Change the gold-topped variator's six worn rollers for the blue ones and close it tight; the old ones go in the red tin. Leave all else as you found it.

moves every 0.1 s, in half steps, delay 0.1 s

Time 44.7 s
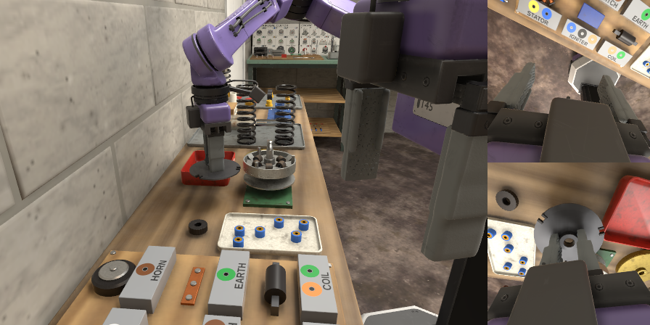C523 R481574407501600500470500595026e527493469 L525531302500600499483501598094e604485276

R483578495e481544480
R494552499
R498526500
hold
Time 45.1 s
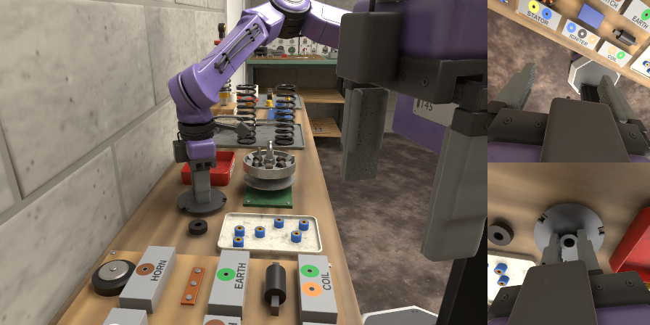C523 R478587406500600500470500595026e525499467 L525531302500600499483501598094e604485276

hold
hold
R502500500500500500513
hold
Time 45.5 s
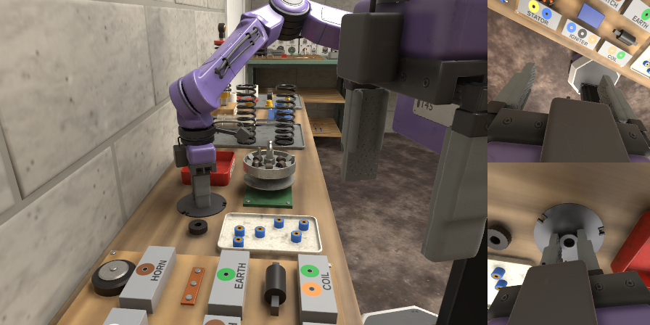C523 R478588406500600500470500595038e525499466 L525531302500600499483501598094e604485276

hold
R500496500
R500476500500502500500
R505450505500506500500
